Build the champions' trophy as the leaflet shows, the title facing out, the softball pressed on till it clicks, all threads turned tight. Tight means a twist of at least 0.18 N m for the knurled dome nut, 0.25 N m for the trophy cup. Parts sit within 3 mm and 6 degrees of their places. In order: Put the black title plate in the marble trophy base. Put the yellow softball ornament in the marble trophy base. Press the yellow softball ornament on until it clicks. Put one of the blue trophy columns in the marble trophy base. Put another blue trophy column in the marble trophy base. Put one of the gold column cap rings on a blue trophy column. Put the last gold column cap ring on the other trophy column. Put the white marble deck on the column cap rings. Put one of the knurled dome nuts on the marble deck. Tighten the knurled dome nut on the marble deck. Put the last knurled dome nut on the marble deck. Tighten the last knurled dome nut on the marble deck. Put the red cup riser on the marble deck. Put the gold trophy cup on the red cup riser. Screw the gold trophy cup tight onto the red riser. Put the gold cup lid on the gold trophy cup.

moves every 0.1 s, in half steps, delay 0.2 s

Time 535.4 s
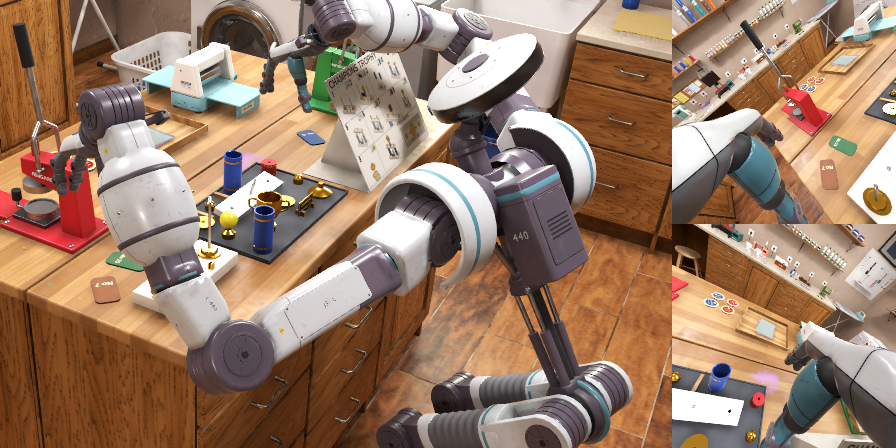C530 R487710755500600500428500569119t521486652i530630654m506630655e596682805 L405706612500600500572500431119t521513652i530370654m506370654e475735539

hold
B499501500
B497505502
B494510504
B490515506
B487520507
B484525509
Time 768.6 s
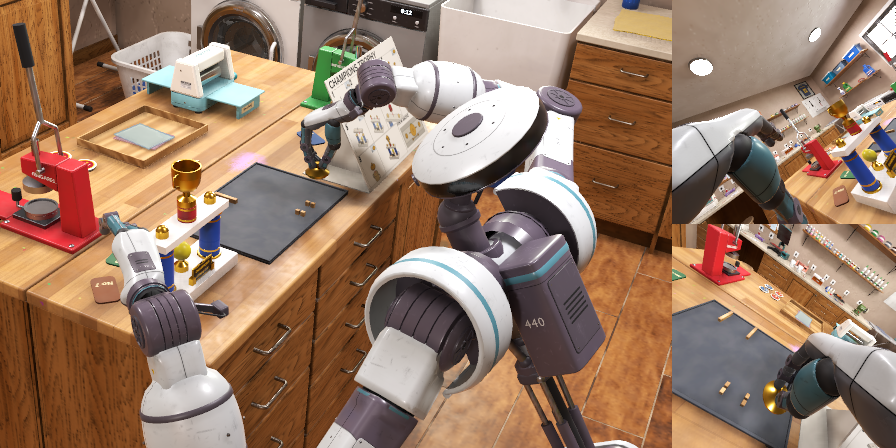C530 R507737733500600500410500544001t522547653i533569655m508568654e642704747 L429713568463566565533575443119t521514652i530370654m506370654e494796477

R449436425e420452504
R448440421
R446442419
R446446420
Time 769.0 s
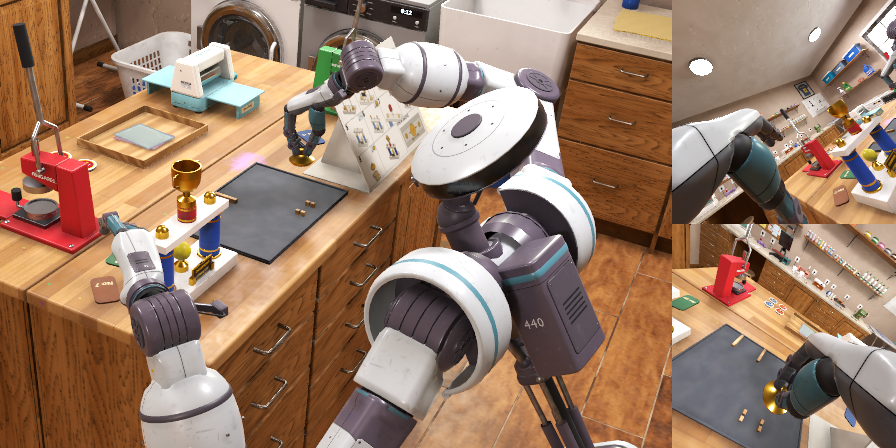C530 R497723717500600500410500544001t522547653i533569655m508567654e626695748 L429713568463566565533575443119t521514652i530370654m506370654e494796476

R444450420e413450488
R444452416e412446482
R444450416e412448478
R444452416e413452474
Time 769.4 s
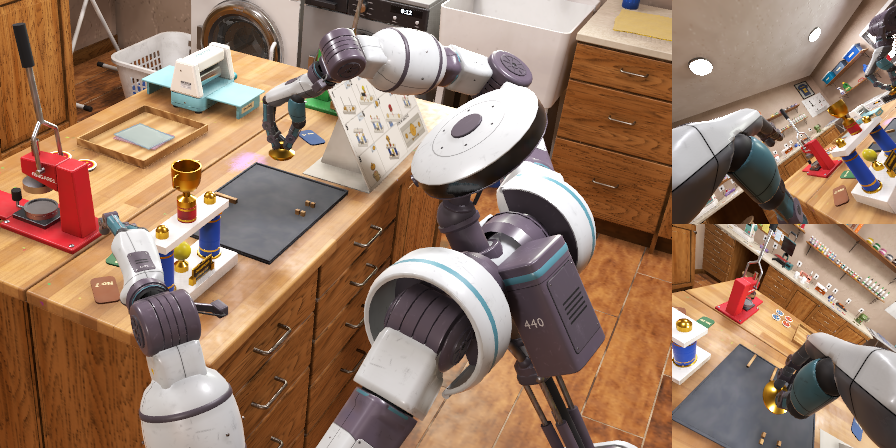C530 R485712700500600500410500544001t522547653i533569655m508567654e607684745 L429713568463566565533575443119t521514652i530370654m506370654e494796477

R444452418e414450468
R444452416e411456463
R444452416e400478464
R444452416e401482460
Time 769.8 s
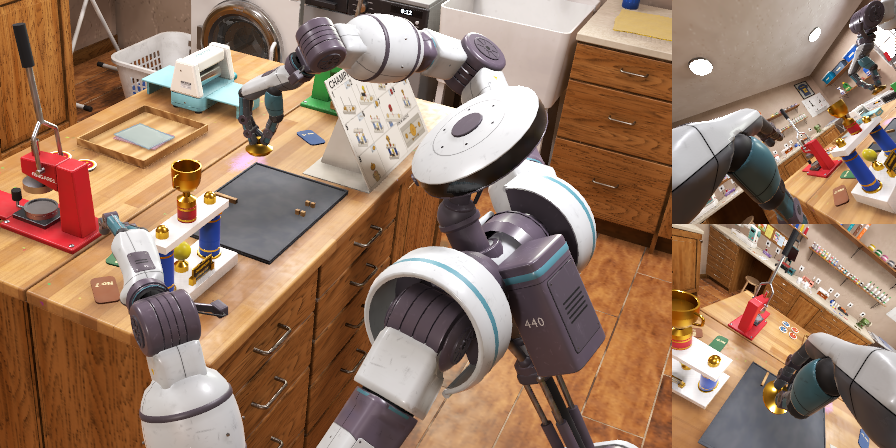C530 R474702683501600500410500544001t522547653i533569655m508567654e588674739 L429713568463566565533575443119t521514652i530370654m506370654e494796477

R444454418e412470454
R444456416e420458445
R445456414e422458441
R443458414e425460437
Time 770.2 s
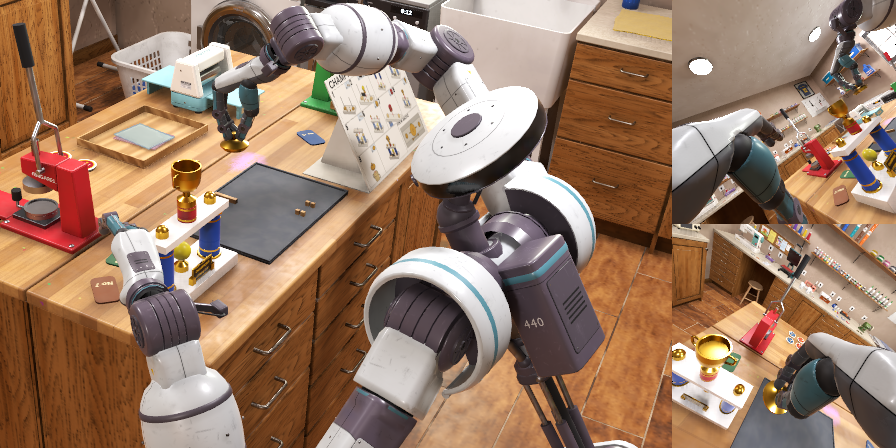C530 R462692665501600500410501544001t522547653i533569655m508567654e568668729 L429713568463566565533575443119t521514652i530370654m506370654e494796476

R443464416e428464434
R446474420e437470437
R452486430e444480445
R466502448e460490461
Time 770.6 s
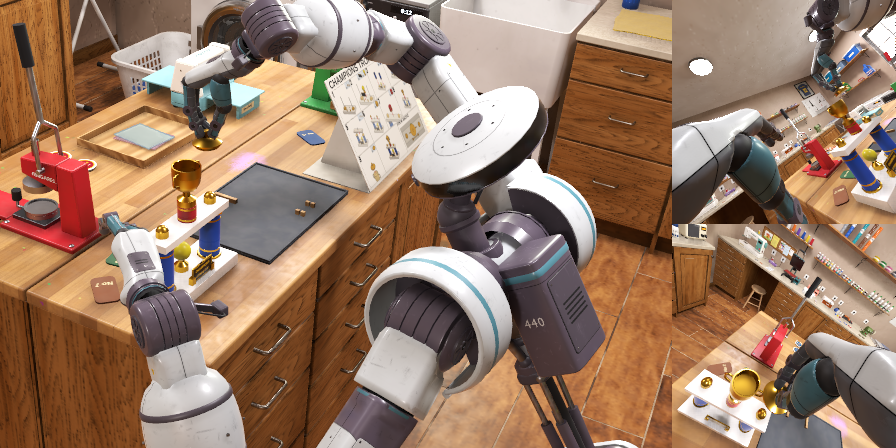C530 R450685647501600500410501544001t522547653i533569655m508567654e553660715 L429713568463566565533575443119t521514652i530370654m506370654e494796477

R477516466t500510497i499493498m500496498
R490522484
R497522495
R500514500
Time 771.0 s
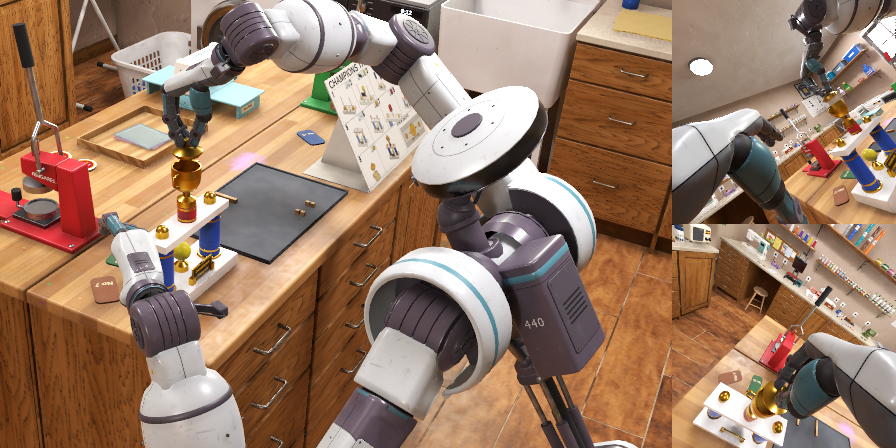C530 R445687639501600500410500544001t521547653i534569655m509567654e546659709 L429713568463566565533575443119t521514652i530370654m506370654e494796477

R500506500
hold
hold
hold
hold
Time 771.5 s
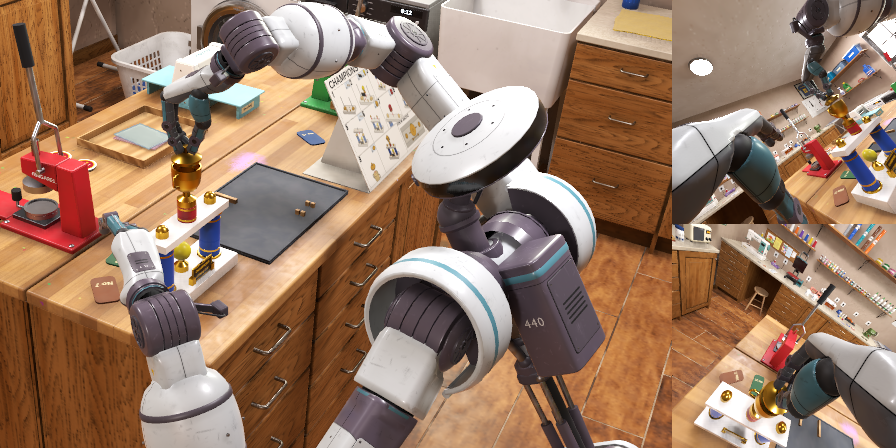C530 R445689639500600500410500544000t521547653i534569655m509567654e546661709 L429713568463566565533575443119t521514652i530370654m506370654e494796477

R502504498501500504500
R503506496503500509500
R505508497503500509500
R502506498503500507500
R500508498
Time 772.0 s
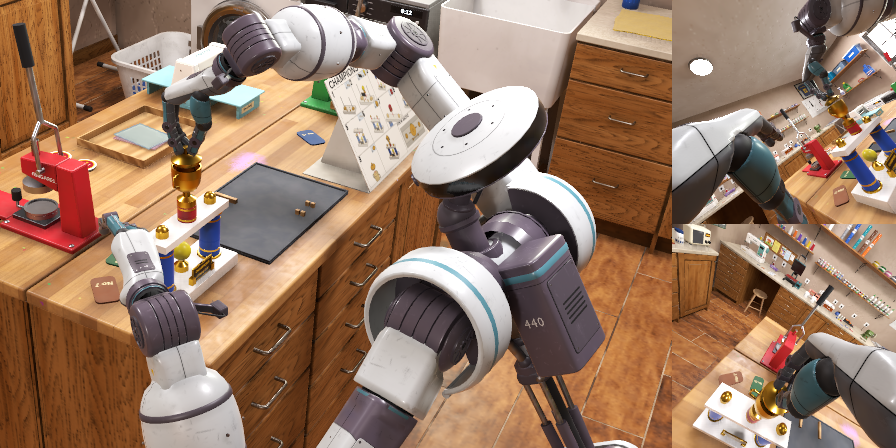C530 R445690638496600501410496544000t521547653i534569655m509567654e547661710 L429713568463566565533575443119t521514652i530370654m506370654e494796477

R500506500
R500506500
R500506500
R500506500
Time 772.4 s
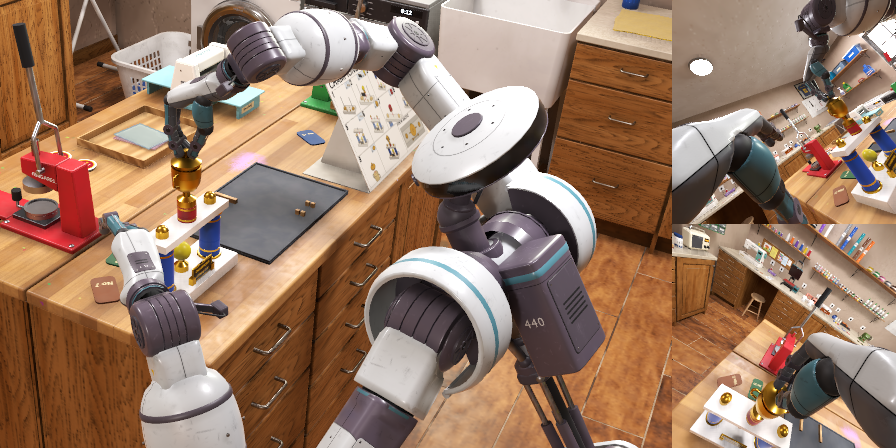C530 R445691638494600502410494544000t521547653i534569655m509567654e547661711 L429713568463566565533575443119t521514652i530370654m506370654e494796477

R500504500
R500504500
R500506500
hold
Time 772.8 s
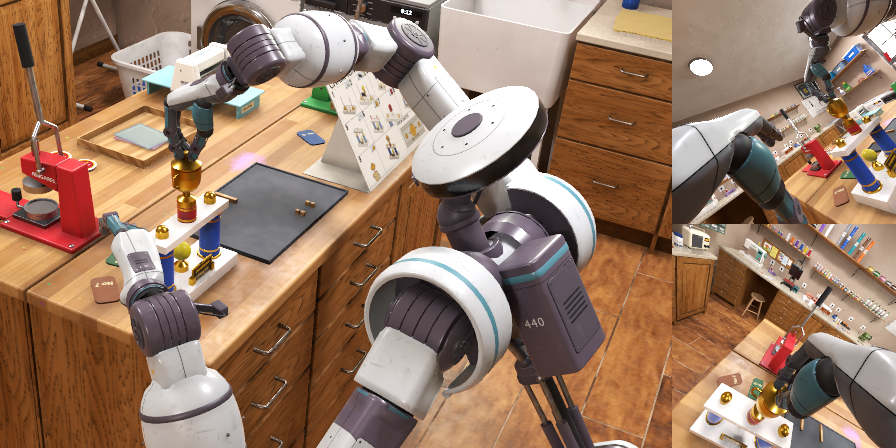C530 R445692638494600502410494544000t521547653i534569655m509567654e547662711 L429713568463566565533575443119t521514652i530370654m506370654e494796477

hold
Rt501507498i499495498m500498499
Rt500502499i500498499m500499499
Rt500499500i500501500m500501500
hold
Rt500499500i499501500m500501500
R500496500
R500472500t500498500i500502500m500502500e505484493
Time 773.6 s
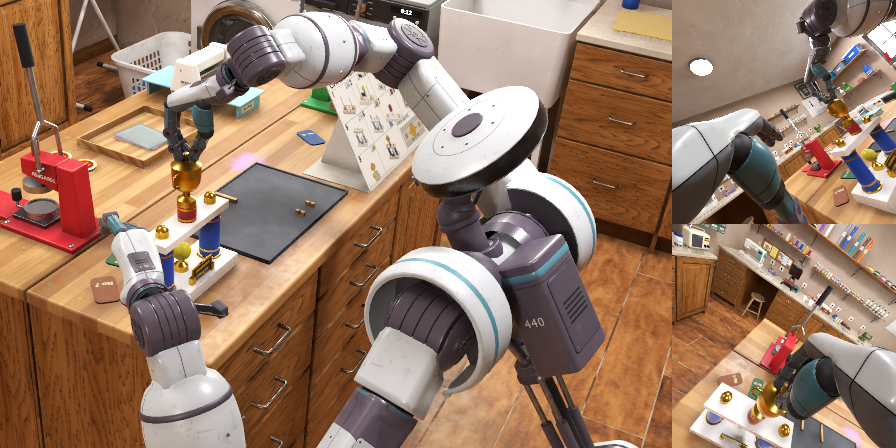C530 R445693638494600502410494544004t521545653i534570655m508568654e547662711 L429713568463566565533575443119t521514652i530370654m506370654e494796477

R506446501t500494500i500506499m500508500e512472490
R531436509t500490500i500511499m500513500e528472502
R560448518t500489500i500511499m500513500e545480521
R580468529t500489500i500510500m500511500e559490538
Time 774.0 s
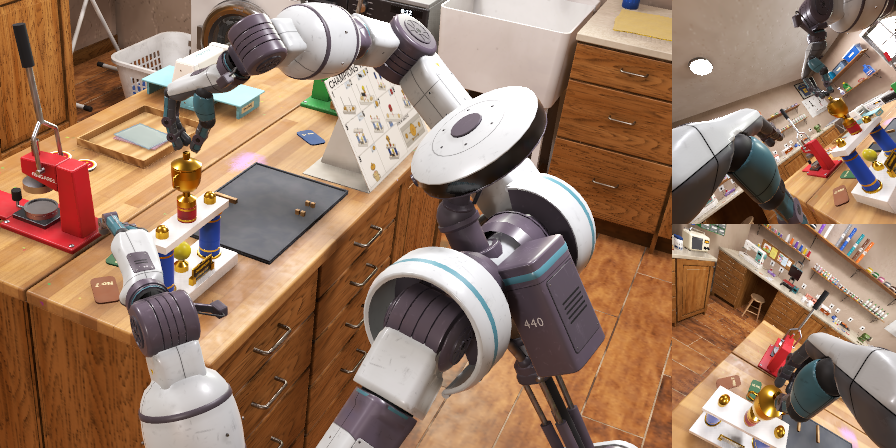C530 R447684639495600502410494544016t521540653i534576654m508576654e550658710 L429713567463566565533575443119t521514652i530370654m506370654e494796477

R592486533t500491500i500508500m500508500e567498547
R596496534t501495500e573504550
R594496531e574506546
R583498527e565504537
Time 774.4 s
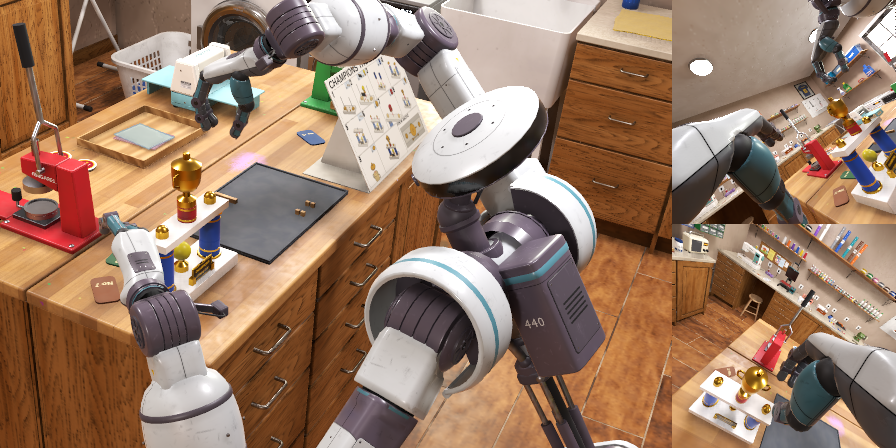C530 R466680645494600502410493544039t521528653i534588654m509588654e563657720 L429713568463566565533575443119t521514652i530370654m506370654e494796477

R569498523
R546498515
R527500508
R510502504
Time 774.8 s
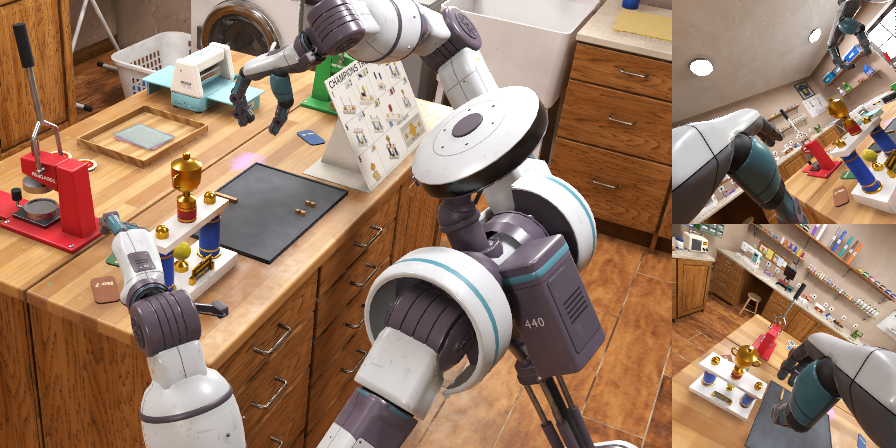C530 R481679650493600503411493544041t522528653i534589654m509589654e575658726 L429713568463566565533575443119t521514652i530370654m506370654e494796477

hold
R500500500
hold
hold
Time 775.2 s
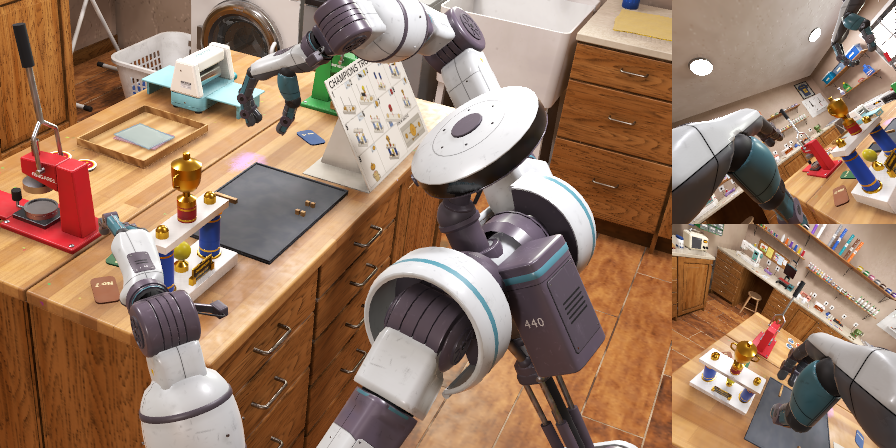C530 R482679651494600503410494544041t522528653i534589654m509589654e576658727 L429713568463566565533575443119t521514652i530370654m506370654e494796477

hold
hold
hold
hold
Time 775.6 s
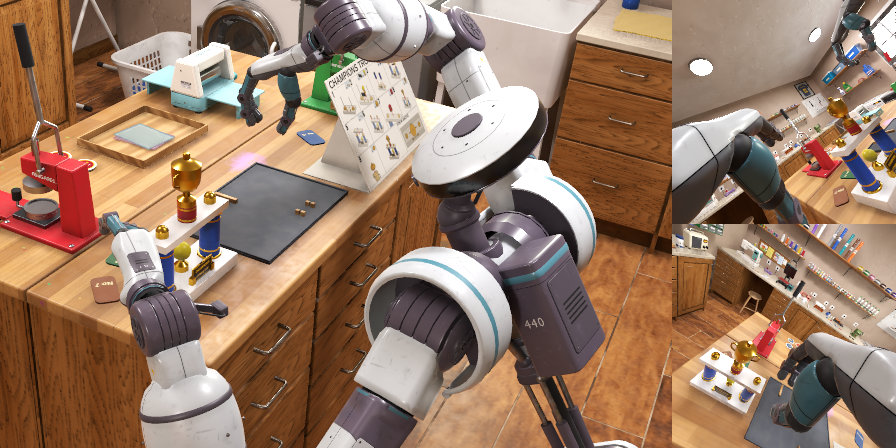C530 R482679651495600503410494544041t522528653i534589654m509589654e576658727 L429713568463566565533575443119t521514652i530370654m506370654e494796477

hold
hold
hold
hold
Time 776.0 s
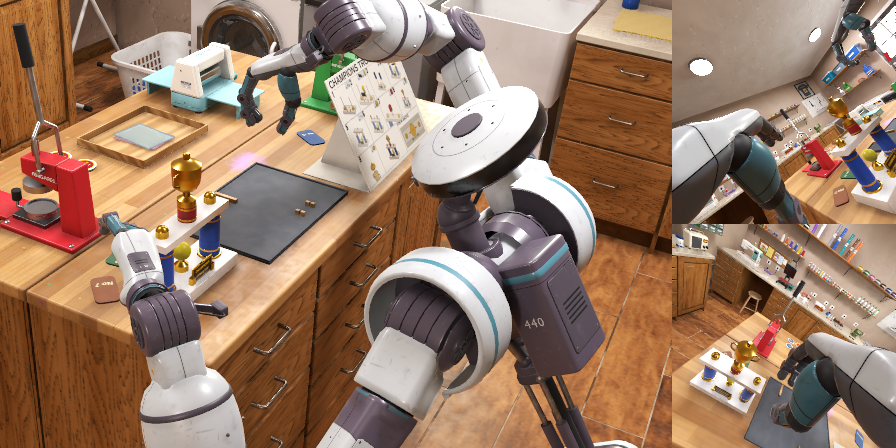C530 R482679651495600503410494544041t522528653i534589654m509589654e576658727 L429713568463566565533575443119t521514652i530370654m506370654e494796477

done
